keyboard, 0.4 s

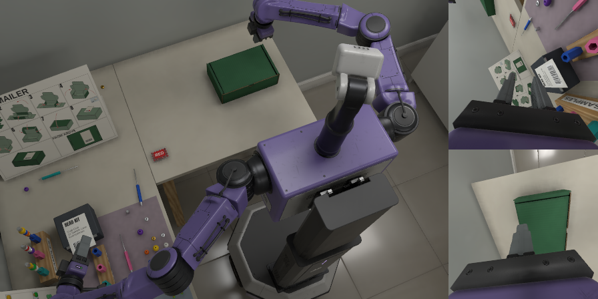R 124 1347 1033, -7 98 16, 39 18 -90, 0. L -413 1355 291, 3 42 91, -49 80 -35, 35. Base. Camera 2321, 0 91 40, 100 0 0

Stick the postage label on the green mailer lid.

L> a9 f27 s7 k2 q19 l18 x8
